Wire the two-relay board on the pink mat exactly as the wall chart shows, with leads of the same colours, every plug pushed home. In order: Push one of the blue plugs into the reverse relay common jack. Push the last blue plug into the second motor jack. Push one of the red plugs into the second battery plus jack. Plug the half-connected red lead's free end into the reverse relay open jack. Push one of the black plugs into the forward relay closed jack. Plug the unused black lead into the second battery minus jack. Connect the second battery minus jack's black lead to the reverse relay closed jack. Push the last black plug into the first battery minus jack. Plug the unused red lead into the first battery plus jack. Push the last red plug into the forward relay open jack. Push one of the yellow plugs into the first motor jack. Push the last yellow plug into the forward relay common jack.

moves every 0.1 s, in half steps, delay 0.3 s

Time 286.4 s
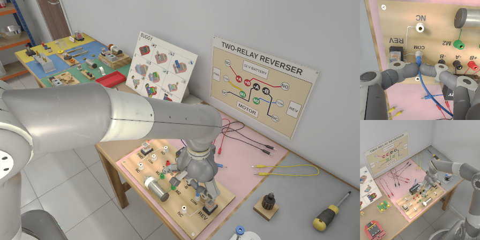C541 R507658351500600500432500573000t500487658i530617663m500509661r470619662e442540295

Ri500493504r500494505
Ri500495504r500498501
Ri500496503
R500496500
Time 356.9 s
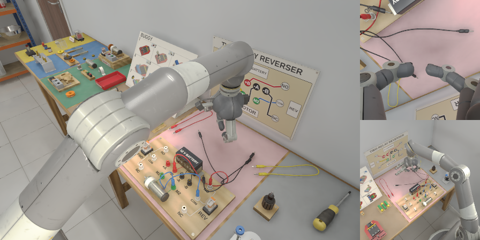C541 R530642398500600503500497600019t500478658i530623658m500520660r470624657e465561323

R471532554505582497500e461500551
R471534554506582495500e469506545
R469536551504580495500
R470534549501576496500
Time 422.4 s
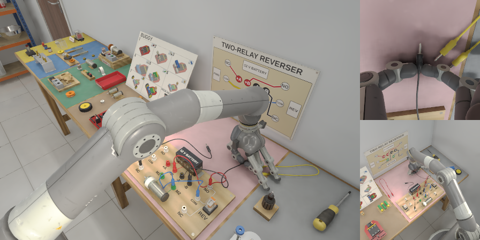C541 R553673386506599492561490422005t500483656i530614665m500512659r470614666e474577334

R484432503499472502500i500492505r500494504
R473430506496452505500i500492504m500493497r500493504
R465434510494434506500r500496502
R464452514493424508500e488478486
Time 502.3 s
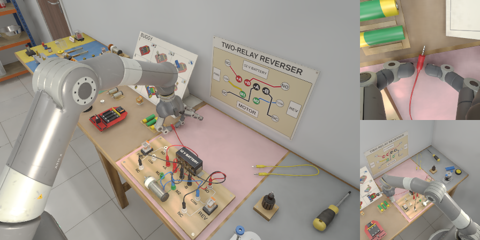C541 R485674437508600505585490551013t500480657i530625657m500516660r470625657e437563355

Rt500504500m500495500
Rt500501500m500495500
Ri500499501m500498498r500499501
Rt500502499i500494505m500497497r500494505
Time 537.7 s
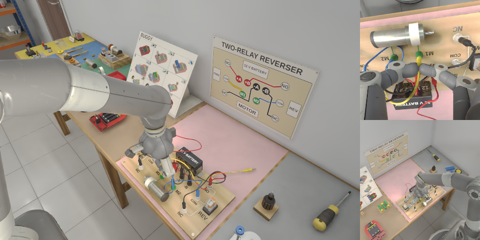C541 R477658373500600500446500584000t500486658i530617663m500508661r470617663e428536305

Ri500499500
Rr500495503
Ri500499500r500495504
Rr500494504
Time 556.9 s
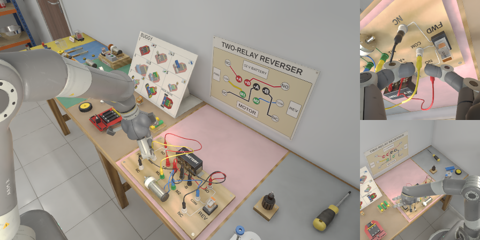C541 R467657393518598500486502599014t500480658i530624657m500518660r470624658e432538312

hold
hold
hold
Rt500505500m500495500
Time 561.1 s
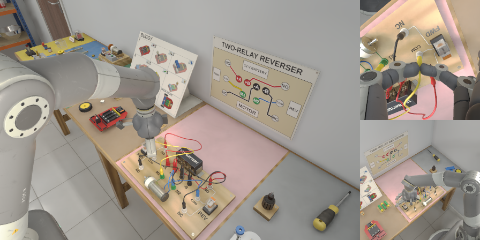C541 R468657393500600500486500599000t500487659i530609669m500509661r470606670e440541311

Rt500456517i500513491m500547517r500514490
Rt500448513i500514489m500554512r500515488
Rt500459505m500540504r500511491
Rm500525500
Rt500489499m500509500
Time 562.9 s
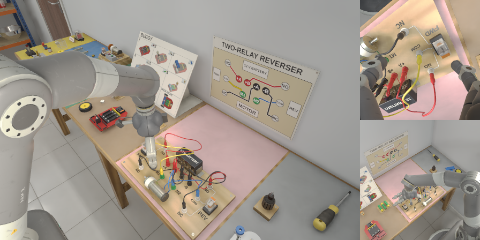C541 R468654393500600500486500599122t500426676i530624657m500571678r470625657e438540310

R501422498
R505422497499496502500t500501500
R519426491499488504500
R542434480498476508500
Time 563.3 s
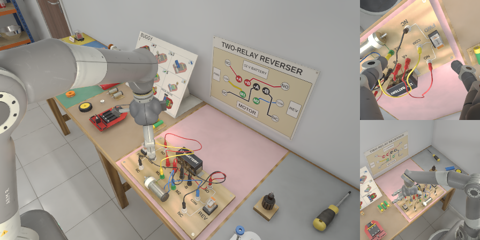C541 R468637393500600501485499599121t500427676i530624657m500571678r470625657e431537307

R562440469494462513500
R579444462493452517500e566522498
R584446459491448516500e575528501
R582450459489450513500
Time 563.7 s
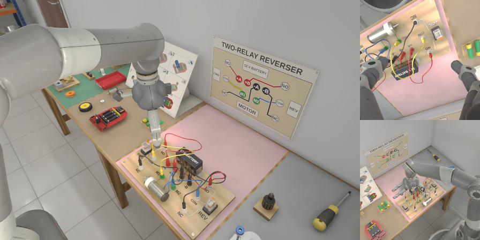C541 R476623389495600499468500595120t500427676i530624657m500571678r470625657e432537305

R565460468490460512500
R542476480493474508500
R523488488494486505500
hold
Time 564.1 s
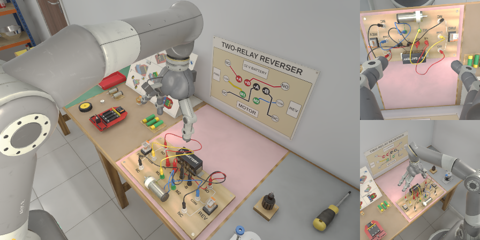C541 R493611380486598489435499576120t500427676i530624657m500571678r470625657e446542306

hold
hold
R503500499
hold
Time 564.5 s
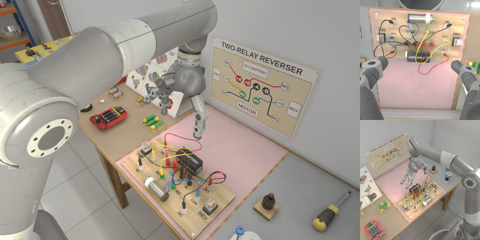C541 R495610379485598486432500573120t500427676i530624657m500571678r470625657e449544307

R500500500
hold
hold
hold
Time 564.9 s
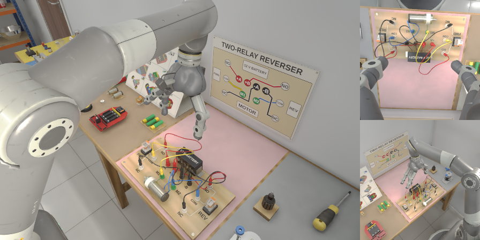C541 R495610379485598486432500573120t500427676i530624657m500571678r470625657e449544307

hold
hold
hold
hold
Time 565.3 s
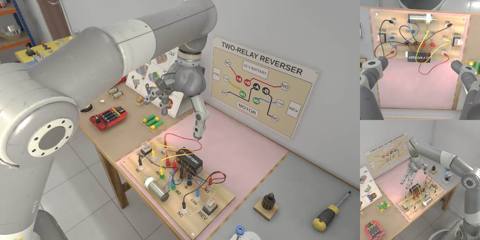C541 R495610379485598486432500573120t500427676i530624657m500571678r470625657e449544307

hold
hold
hold
hold
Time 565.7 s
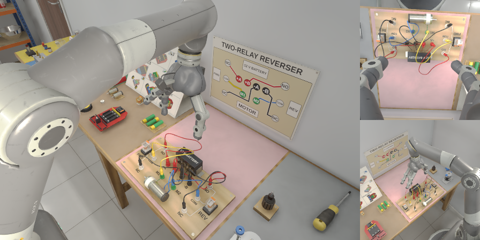C541 R495610379485598486432500573120t500427676i530624657m500571678r470625657e449544307

done
